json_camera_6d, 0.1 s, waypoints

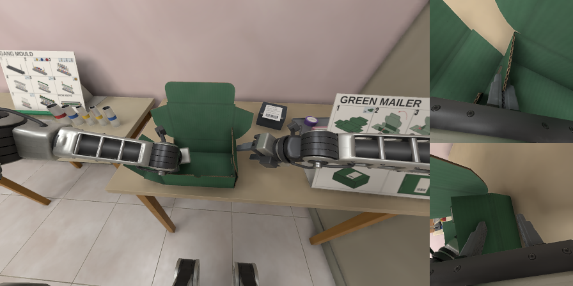R 106 32 475, -52 11 85, 77 48 42, 55. L -147 58 546, -13 12 98, 98 -13 15, 2. Base. Head 3 46. Camera 454, 0 -70 -71
{"right": {"position": [0.106, 0.032, 0.475], "rotation": [0.357, -0.872, 0.334, 0.775, 0.476, 0.415], "gripper": 0.055}, "left": {"position": [-0.147, 0.058, 0.546], "rotation": [-0.151, -0.983, 0.104, 0.979, -0.134, 0.151], "gripper": 0.002}, "base": [0.000, 0.000, 0.000], "head": [0.051, 0.799]}

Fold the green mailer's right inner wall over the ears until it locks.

{"right": {"position": [0.060, 0.037, 0.487], "rotation": [0.400, -0.900, 0.171, 0.820, 0.435, 0.372], "gripper": 0.054}, "left": {"position": [-0.149, 0.069, 0.558], "rotation": [-0.155, -0.981, 0.118, 0.981, -0.138, 0.138], "gripper": 0.000}, "base": [0.000, 0.000, -0.001], "head": [0.062, 0.795]}
